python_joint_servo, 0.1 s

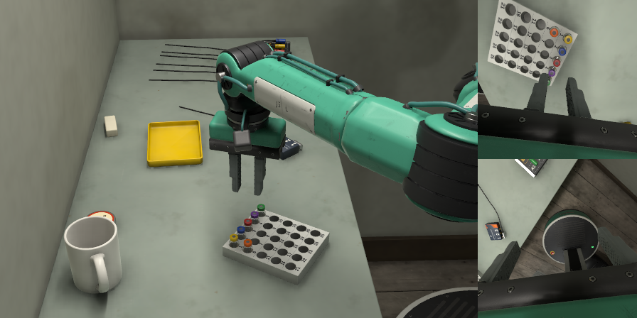R joints 123 10 -94 80 122 -98 71, 538 46 304, 0 0 -100, 0 -100 0, 110. L joints 48 115 -47 123 106 -84 -49, 328 555 111, 0 0 -100, 88 47 0, 26. Torso joints 527. Camera -276 1202 759, 57 -60 -56, -72 -69 -1
right.servo_j([2.152, 0.169, -1.634, 1.395, 2.131, -1.704, 1.245])
right.gripper.move(0.110)
left.servo_j([0.842, 2.016, -0.824, 2.142, 1.852, -1.465, -0.857])
left.gripper.move(0.026)
torso.move(0.527)

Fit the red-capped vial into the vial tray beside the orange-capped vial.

left.servo_j([0.852, 2.015, -0.883, 2.156, 1.818, -1.418, -1.022])
